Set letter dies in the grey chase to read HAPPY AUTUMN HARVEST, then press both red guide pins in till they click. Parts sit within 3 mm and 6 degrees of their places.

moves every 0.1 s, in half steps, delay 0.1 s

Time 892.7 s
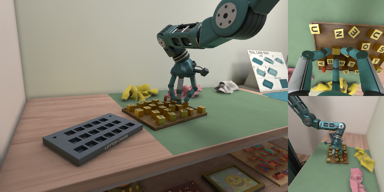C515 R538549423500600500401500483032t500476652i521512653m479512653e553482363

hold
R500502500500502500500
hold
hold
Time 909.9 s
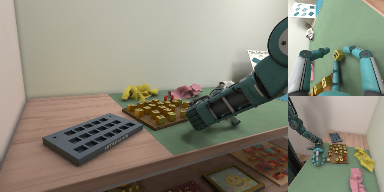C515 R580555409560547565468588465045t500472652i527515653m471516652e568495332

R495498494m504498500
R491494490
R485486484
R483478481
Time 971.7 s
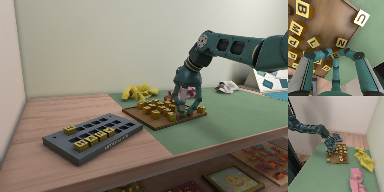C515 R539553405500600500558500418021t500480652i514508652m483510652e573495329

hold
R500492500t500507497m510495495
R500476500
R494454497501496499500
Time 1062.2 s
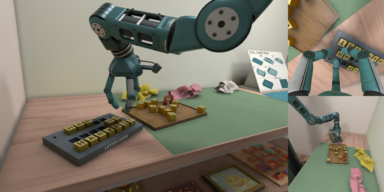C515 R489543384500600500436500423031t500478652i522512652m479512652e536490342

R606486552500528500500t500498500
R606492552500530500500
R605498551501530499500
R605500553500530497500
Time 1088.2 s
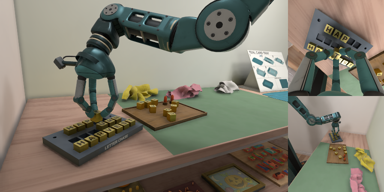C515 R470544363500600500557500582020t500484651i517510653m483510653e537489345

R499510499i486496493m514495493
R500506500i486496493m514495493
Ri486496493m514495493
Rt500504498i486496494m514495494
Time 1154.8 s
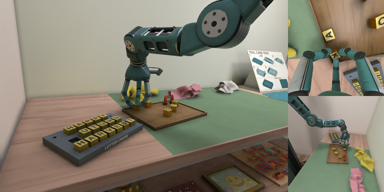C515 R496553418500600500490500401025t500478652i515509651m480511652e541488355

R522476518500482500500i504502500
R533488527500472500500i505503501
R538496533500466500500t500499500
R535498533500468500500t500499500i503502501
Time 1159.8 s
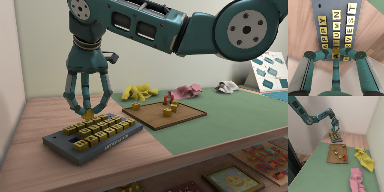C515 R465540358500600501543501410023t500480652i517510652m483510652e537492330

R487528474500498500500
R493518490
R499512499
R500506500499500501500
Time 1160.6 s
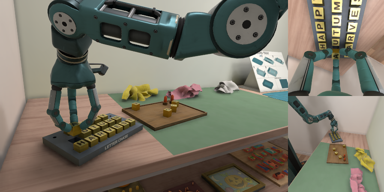C515 R461546351500600500544501410023t500480652i517510652m483510652e535491327

R500500500i491493495m509493495
R500506500i491493495m509493495
R500512500501500501500i491493495m509493496
R500516500i491493495m509493496
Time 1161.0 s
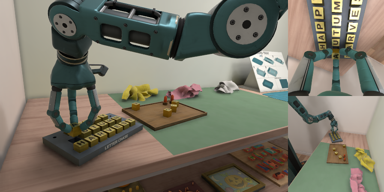C515 R461547351499600500544501410023t500480652i517510652m483510652e535491327

R500516500i491493495m509493496
R499512501i491493495m509493495
R501510501i491493495m509493495
R500508500i491493495m509493495
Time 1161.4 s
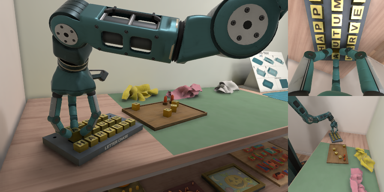C515 R461550351499600501544501410023t500480652i517510652m483510652e535491327

R500508500i491493495m509493495
R500508500i491493495m509493495
R500510500t500509496i491493495m509493495
R501510501i491492495m509493495
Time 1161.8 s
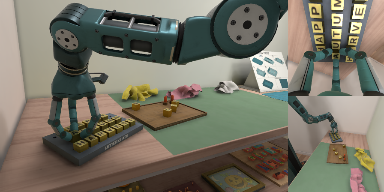C515 R461552351499600501544501410023t500480652i517510652m483510652e535491327

R500506500i491492495m509493495
Ri491492495m509493495
Ri491492495m509493495
Ri491492495m509493495
Ri491492495m509493495
Rt500506498i493494497m507495497
Rt500502499i498498499m502498499
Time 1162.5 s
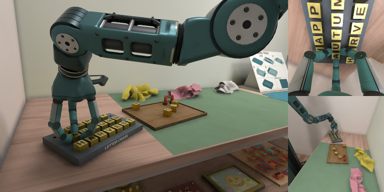C515 R461553351499600501545501410023t500480652i517510652m483510652e535491327

Rt500499500i501500500m499500500
Rt500499500i501501500m499501500
Rt500499500i502501500m499501500
hold
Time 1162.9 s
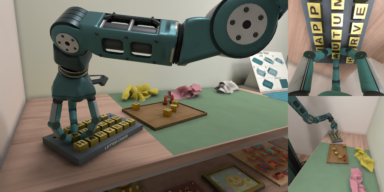C515 R461553351499600501545501410026t500478652i518510652m482511652e535491327

R500498500
R500484500t500500499
R504464504t500501500m501499500
R517448522501502499500i499500500
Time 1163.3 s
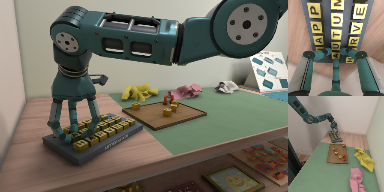C515 R461552351499600501544501410027t500477652i519511652m481511652e535491327

R533444546501506499500t500504499i495497498m505497498
R550456568500508500500t500501500i499500500m500500499
R564472585500510500500m499500500
R569484594500510500500
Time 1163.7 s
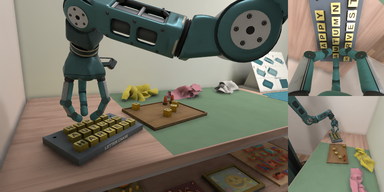C515 R467542359499600502542502409021t500480652i516509651m484509651e539493330

R569492594499510499500
R569496591499510499500
R569498594501510499500
R569500594501510499500
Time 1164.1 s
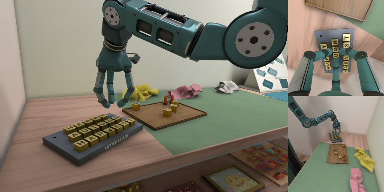C515 R481540378499600500535501406025t500479652i518510652m482510652e547496335

R569500594500510500500
R569500594500510500500
R569500594500510500500
R569500594501510499500
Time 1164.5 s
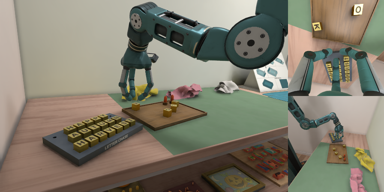C515 R496540398499600500528500404025t500479652i518510652m482510652e552496341

R569500594501510499500
R567500593501510499500
R569502591500510500500
R568504590500510500500
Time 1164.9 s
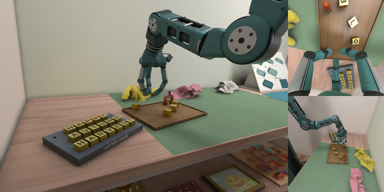C515 R510540417500600500521500402025t500479652i518510652m482510652e554495349

R564508585500510500500
R553512573501508499500
R541514557
R525514534503502500500
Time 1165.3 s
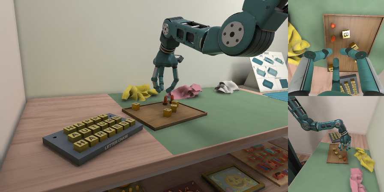C515 R523542435500600499514500401025t500479652i518510652m482510652e556491360

R513512518
R505508506
R501506501
hold
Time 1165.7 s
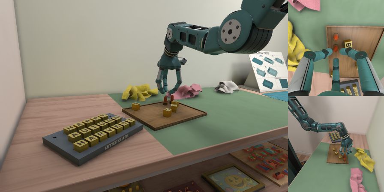C515 R527544440500600500514501401025t500479652i518510652m482510652e557490362

hold
hold
R500506500499500499500
R499514501
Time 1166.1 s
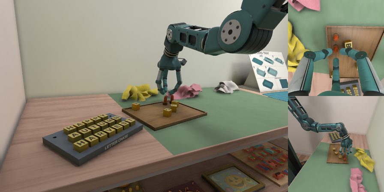C515 R527545440500600501514501401025t500479652i518510652m482510652e557490362

R499518501
R500520500
R500520500
R500520500
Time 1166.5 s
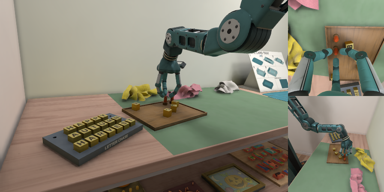C515 R527548440500600500514500401025t500479652i518510652m482510652e557489363

R500516500
R500512500
hold
R500502500
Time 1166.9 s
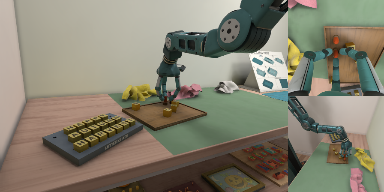C515 R527552440500600500514500401025t500479652i518510652m482510652e557489363

hold
Rt500504500i497498500m504498500
hold
Rt500504500i496498500
Rt500504500i496498500m504498500
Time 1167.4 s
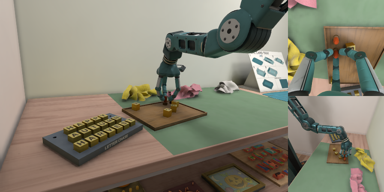C515 R527552440500600500514500401019t500483652i516509652m485509652e557489363

Rt500504500i496498500m504498500
Rt500504500i496498500m504498500
Rt500504500i496498500m499500500
Rt500501500i499500500m501499500
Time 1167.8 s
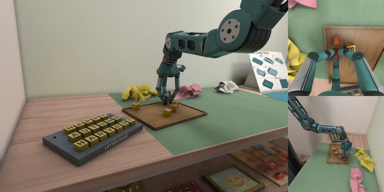C515 R526552440500600500514500401012t500486653i512507652m487507653e557489363

Rt500503498i496498498m506497497
Rt500506497i493496496m510494495
Rt500506497
Ri493496496m508495496
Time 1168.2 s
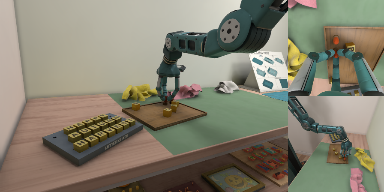C515 R527552440500600500514500401010t500487652i511507652m488507652e557489363

hold
R500500500
hold
R500492500
R500476500
R495456494500502500500
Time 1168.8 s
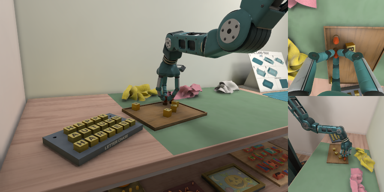C515 R527551440500600500514500401010t500487652i511506652m488507652e557489363

R487440485
R468440470500504500500
R444454450500506500500
R427472434499508501500t500507497i492495495m509494495
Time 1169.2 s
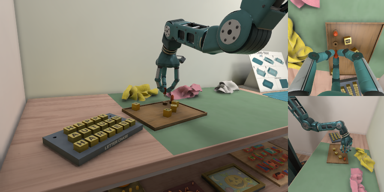C515 R524541437500600500512500401010t500487652i511506652m488507652e556490361

R420484427499510501500t500505497i493496496m508495496
R419492425499510499500
R419496425499510499500
R420498427500508500500i494497497
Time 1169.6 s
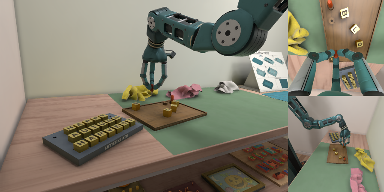C515 R508537423500600500505500400010t500487652i511506652m488507652e550491355

R420500427500508500500
R420504427500510500500
R420508427499510501500
R423514430499508501500
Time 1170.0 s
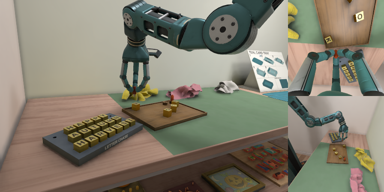C515 R491537408500600501499501400010t500487652i511506652m488507652e542490349

R428520435499508501500
R445530448500506500500
R465538467500504500500
R482536484
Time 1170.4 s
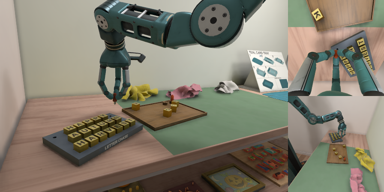C515 R477541394500600501493501400010t500487652i511506652m488507652e534487345

R493526495t500506498i493496496
R499516499
R501508499
R501504499
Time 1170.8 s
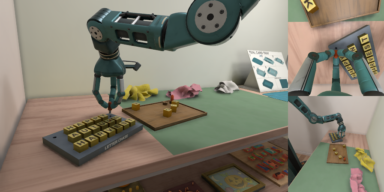C515 R475547392500600500492500400010t500487652i511506652m488507652e532486345

R500502500
hold
hold
hold
R501502501
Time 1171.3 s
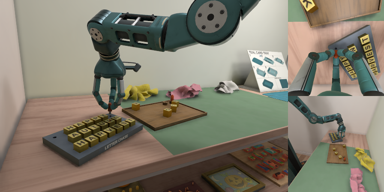C515 R475547392500600500492500400010t500487652i511506652m488507652e532487345

R501506501
R501508501
R500508500
R500508500
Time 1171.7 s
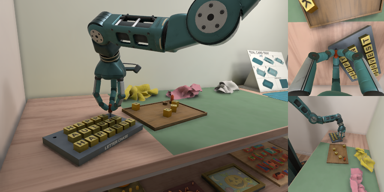C515 R475549392500600500492500400010t500487652i511506652m488507652e532487345

R500508500
R500508500
R501508499
R501508499
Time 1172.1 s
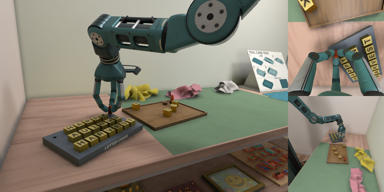C515 R475550392500600500492500400010t500487652i511506652m488507652e532486345

Rt500506497m509494495
Rt500507496i492496495m510493494
Rt500508496i490495495m511493494
Ri490495495m510493494
Rm510493494
Rt500511494i486492492m515490491
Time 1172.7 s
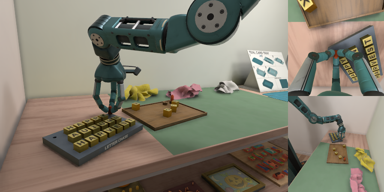C515 R475550392500600501492500400009t500487652i511506651m488507652e532486345

R500506500t500523486i472484479m529483478
R500508500t500534474i461478460m540476459
R501510499t500536472i459477457m542475455
R501514499m542475455
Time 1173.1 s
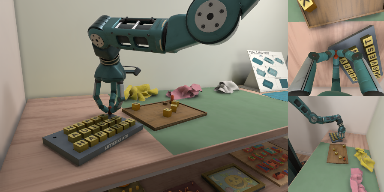C515 R475551392500600501493501400007t500489651i510506651m489506651e532486345

R501518499t500534473
R501520499
R501524499
R501526499
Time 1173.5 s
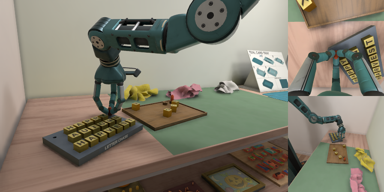C515 R475552392499600501492501400006t500489650i510505650m489506651e532486345

R501526499
R501528499
hold
hold
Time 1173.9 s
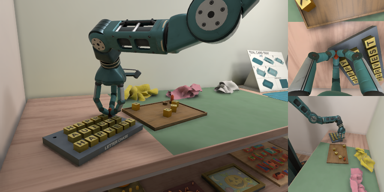C515 R475553392499600501493501400006t500489650i510506650m489506651e531486345

R500522497
R500512497
R500506497
R501500499
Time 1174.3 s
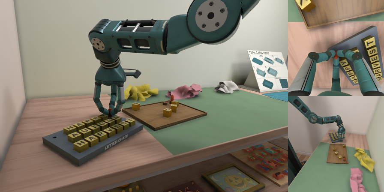C515 R475553392499600501492501400006t500489650i510506650m489506651e532486345

R501498499
R500498500t500527481i467481470m535480469
Rt500510495i487492492m514492492
Rt500499500i500500501m500500501
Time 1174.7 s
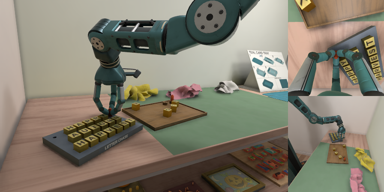C515 R475553392500600500492500400007t500489650i510506650m489506651e532486345

R500498500t500499500i501500500m499500500
Rt500499499i501501499m499501499
Rt500499499i501501499m499501499
Rt500497499i502501499m498501499
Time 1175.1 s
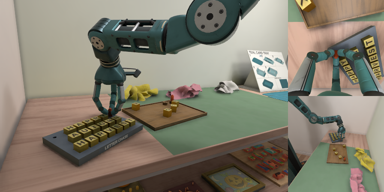C515 R475552392500600500492500400012t500486651i512507651m486508652e532486345

hold
Rt500499500
Rt500498501i503502501m498501501
Rt500497502m498501501
Ri503502502m498501501
Rt500498501
hold
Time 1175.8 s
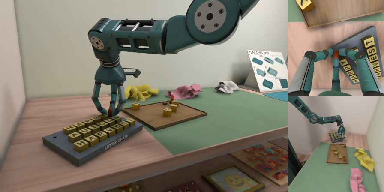C515 R475552392500600500492500400022t500481652i517510652m483510652e532486345

Rt500499500
R500498500t500498500i502501500m498501500
R500484500
R503466500
R518452514
R535450530
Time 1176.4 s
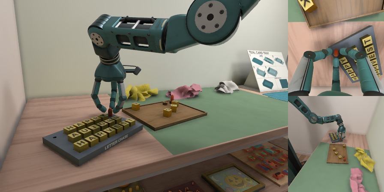C515 R475549392500600500492500400026t500479652i518511652m482511652e532487345

R558460553500496500500
R574476568500494500500
R584488575499494499500
R584494575500496500500
